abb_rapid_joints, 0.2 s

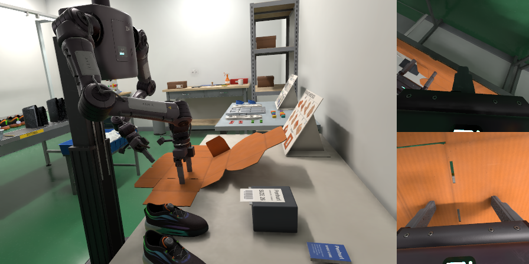R joints 27 28 -61 85 -67 -52 119, 378 -105 815, 5 0 -100, -2 100 0, 109. L joints -9 38 -100 94 66 -14 63, 152 80 807, 71 -30 -64, -1 90 -43, 0. Torso joints 884. Base. Camera 675 -1042 1224, -24 94 -23, 97 23 -7
T_ROB_R: MoveAbsJ [27.1,28.5,-60.9,85.4,-66.7,-51.7,118.8], vmax, fine, tool0;
T_ROB_R: g_MoveTo 109.5;
T_ROB_L: MoveAbsJ [-9.4,38.4,-99.8,93.8,66.0,-14.4,63.0], vmax, fine, tool0;
T_ROB_L: g_MoveTo 0.0;
Set_torso [883.7];
Set_base [0.0,0.0,0.0];

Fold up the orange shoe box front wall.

T_ROB_R: MoveAbsJ [27.2,28.4,-62.4,84.0,-64.1,-51.3,117.2], vmax, fine, tool0;
T_ROB_R: g_MoveTo 110.0;
T_ROB_L: MoveAbsJ [-8.2,35.6,-97.6,87.9,62.1,-14.4,66.8], vmax, fine, tool0;
T_ROB_L: g_MoveTo 0.5;
Set_torso [882.7];
